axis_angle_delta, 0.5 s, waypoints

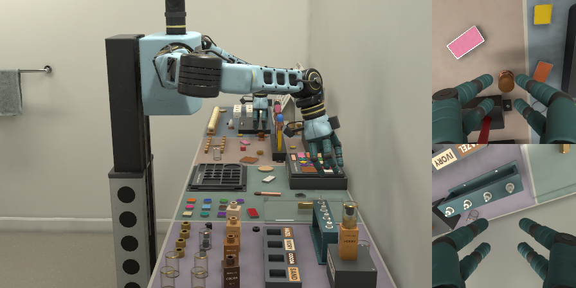R 478 -348 1011, 31 -12 -94, 38 93 1, 38, tips 19 -27 131, 19 27 131, -19 27 131, -19 -27 131. L 335 600 884, 0 -1 -100, 15 99 -1, 27, tips 19 22 131, 19 -22 131, -19 -22 131, -19 22 131. Base. Camera 254 -1605 1424, -5 96 -27, 100 5 -2

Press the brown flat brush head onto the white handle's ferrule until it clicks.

right position: 0.7 -3.0 0.0; rotation: -0.88 -0.41 -0.23 0.3; gripper: 3.9; thumb: 0.0 0.0 0.0; index: 0.0 0.1 0.1; middle: 0.0 -0.1 0.0; ring: 0.0 0.0 0.0
left position: 0.3 0.2 -0.2; rotation: 0.98 -0.03 -0.19 0.7; thumb: 0.0 0.0 0.0; index: 0.0 0.0 0.0; middle: 0.0 0.0 0.0; ring: 0.0 0.0 0.0
base: 0.0 0.0 0.0
